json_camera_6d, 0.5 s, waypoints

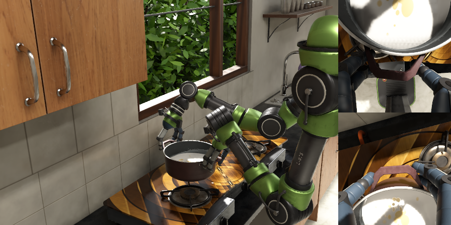R -4 129 1599, -15 87 48, 69 -25 68, 64, tips 0 -40 145, 12 36 146, -12 46 147. L 170 191 1440, -20 83 52, 69 -26 68, 54, tips 0 35 145, 12 -39 147, -12 -34 146. Base. Camera 1638, -4 -95 -32
{"right": {"position": [-0.004, 0.129, 1.599], "rotation": [-0.704, -0.432, 0.563, 0.694, -0.249, 0.676], "gripper": 0.064, "thumb": [0.000, -0.040, 0.145], "index": [0.012, 0.036, 0.146], "middle": [-0.012, 0.046, 0.147]}, "left": {"position": [0.170, 0.191, 1.440], "rotation": [-0.694, -0.498, 0.520, 0.691, -0.256, 0.677], "gripper": 0.054, "thumb": [0.000, 0.035, 0.145], "index": [0.012, -0.039, 0.147], "middle": [-0.012, -0.034, 0.146]}, "base": [0.000, 0.000, 0.000]}

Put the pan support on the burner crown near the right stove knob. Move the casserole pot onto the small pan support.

{"right": {"position": [0.038, 0.081, 1.727], "rotation": [-0.477, -0.500, 0.723, 0.875, -0.187, 0.447], "gripper": 0.049, "thumb": [0.000, -0.018, 0.140], "index": [0.012, 0.022, 0.144], "middle": [-0.012, 0.021, 0.144]}, "left": {"position": [0.154, 0.156, 1.533], "rotation": [-0.471, -0.569, 0.673, 0.872, -0.188, 0.451], "gripper": 0.039, "thumb": [0.000, 0.032, 0.145], "index": [0.012, -0.034, 0.146], "middle": [-0.012, -0.034, 0.146]}, "base": [0.000, 0.000, 0.000]}
